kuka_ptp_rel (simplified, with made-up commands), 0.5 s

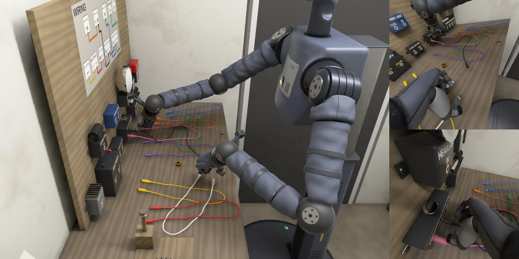R joints 48 18 -52 62 7 -88 139, 685 -256 49, 48 8 -87, -10 -99 -14, 12, tips 17 28 107, 17 66 108, 6 43 74, -10 40 66, -21 39 60. L joints 11 37 -43 121 46 -60 14, 359 51 48, -23 -25 -94, -74 67 1, 15, tips 17 -25 107, 17 -68 108, 6 -43 74, -10 -40 66, -21 -39 59. Torso joints 753. Base. Camera 466 983 781, -3 -86 -51, -100 3 1

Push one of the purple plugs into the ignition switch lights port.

R: PTP_REL {A1 -3.25, A2 3.04, A3 1.13, A4 13.28, A5 1.58, A6 -8.33, A7 -1.16}
R: GRIP(45.7)
R: SET_thumb({thumb_x -1.6, thumb_y -19.7, thumb_z 16.3})
R: SET_index({index_x -2.2, index_y 20.0, index_z 16.6})
L: PTP_REL {A1 0.02, A2 0.03, A3 0.02, A4 -0.07, A5 0.10, A6 0.05, A7 -0.07}
